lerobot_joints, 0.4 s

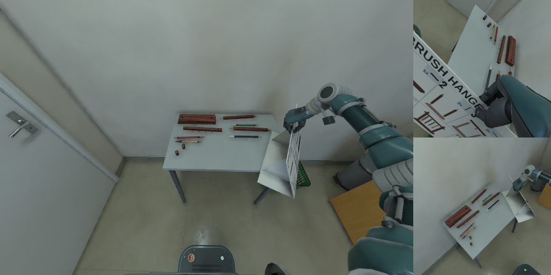R joints 69 58 -62 63 91 -79 -72, 599 -418 257, 4 -33 -94, 33 90 -30, 0, tips 14 37 124, 21 52 126, 4 51 126, -12 50 121, -27 50 109. Torso joints 826. Base. Camera 132 -5 745, 65 1 -76, 1 -100 0
{"j1.pos": 68.6, "j2.pos": 57.6, "j3.pos": -62.2, "j4.pos": 63.3, "j5.pos": 91.4, "j6.pos": -79.1, "j7.pos": -72.4, "grip.pos": 0, "thumb_x.pos": 14.2, "thumb_y.pos": 37.4, "thumb_z.pos": 123.9, "index_x.pos": 20.9, "index_y.pos": 51.7, "index_z.pos": 126.0, "middle_x.pos": 3.9, "middle_y.pos": 50.7, "middle_z.pos": 125.7, "ring_x.pos": -11.8, "ring_y.pos": 49.9, "ring_z.pos": 120.8, "little_x.pos": -26.8, "little_y.pos": 50.2, "little_z.pos": 108.7, "t1.pos": 826.4, "forward.pos": 0.0, "left.pos": 0.0, "turn_left.pos": 0.0}

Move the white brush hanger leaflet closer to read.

{"j1.pos": 68.6, "j2.pos": 57.6, "j3.pos": -62.1, "j4.pos": 63.2, "j5.pos": 91.4, "j6.pos": -79.0, "j7.pos": -72.5, "grip.pos": 5, "thumb_x.pos": 13.9, "thumb_y.pos": 34.2, "thumb_z.pos": 124.2, "index_x.pos": 19.4, "index_y.pos": 54.0, "index_z.pos": 126.1, "middle_x.pos": 3.9, "middle_y.pos": 54.7, "middle_z.pos": 125.8, "ring_x.pos": -11.7, "ring_y.pos": 54.0, "ring_z.pos": 119.9, "little_x.pos": -26.8, "little_y.pos": 53.3, "little_z.pos": 108.7, "t1.pos": 826.4, "forward.pos": 0.0, "left.pos": 0.0, "turn_left.pos": 0.0}
